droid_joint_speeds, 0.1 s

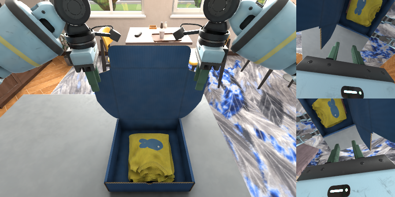R joints 109 27 -65 84 88 -113 -25, 531 -158 353, 0 2 -100, 99 -14 0, 38. L joints 107 28 -64 85 87 -113 -25, 532 163 347, 0 -3 -100, -99 -16 0, 38. Torso joints 465. Base. Head 0 41. Camera 160 0 611, 75 0 -66, 0 -100 0

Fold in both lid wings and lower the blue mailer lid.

[0.06, 0.34, -0.16, -0.10, 0.33, 0.33, -0.63, 0.65, 0.07, 0.25, -0.14, -0.12, 0.30, 0.33, -0.48, 0.65, 0.010, 0.000, 0.000, 0.00, 0.00, 0.00]
